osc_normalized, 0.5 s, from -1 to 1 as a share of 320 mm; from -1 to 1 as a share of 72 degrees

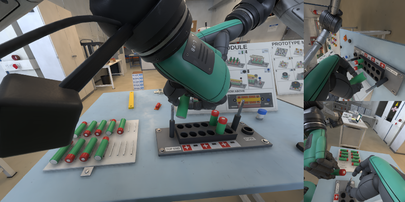R 534 -57 201, -38 19 -91, 17 98 14, 16, tips 15 25 125, 15 69 126, 6 44 73, -10 40 66, -22 39 59. L 470 -20 164, 70 9 -71, 10 97 21, 7, tips 15 -31 124, 16 -60 125, 7 -45 63, -10 -42 56, -22 -41 51. Base. Head 9 4. Camera 268 13 268, 89 15 -44, 14 -99 -6

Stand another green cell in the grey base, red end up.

[-0.039, 0.057, 0.014, 0.060, 0.081, 0.075, 0.67, 0.000, 0.000, 0.000, 0.000, 0.000, 0.000, 0.000, 0.000, 0.000, 0.000, 0.000, 0.000, 0.000, 0.000, 0.000, 0.000, -0.004, 0.003, 0.002, -0.003, -0.008, 1.00, 0.000, 0.000, 0.000, 0.000, 0.000, 0.000, 0.000, 0.000, 0.000, 0.000, 0.000, 0.000, 0.000, 0.000, 0.000, 0.000, 0.000, 0.000, 0.000, 0.000]
